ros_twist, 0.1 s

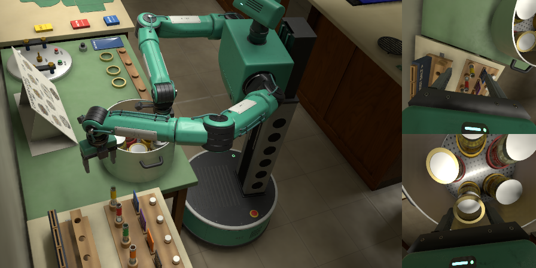R 456 181 177, 0 0 -100, 8 -100 0, 73. L 702 394 265, 0 -1 -100, -94 -33 1, 82. Base. Camera 698 1337 1392, -24 -66 -71, -97 22 12

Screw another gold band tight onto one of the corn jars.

right_twist: {linear: {x: 0.002, y: -0.002, z: -0.044}, angular: {x: 0.00, y: 0.00, z: 0.00}}
right_gripper: {position: 0.063}
left_twist: {linear: {x: 0.000, y: 0.000, z: 0.000}, angular: {x: 0.00, y: 0.00, z: 0.00}}
left_gripper: {position: 0.082}
cmd_vel: {linear: {x: 0.000, y: 0.000}, angular: {z: 0.00}}
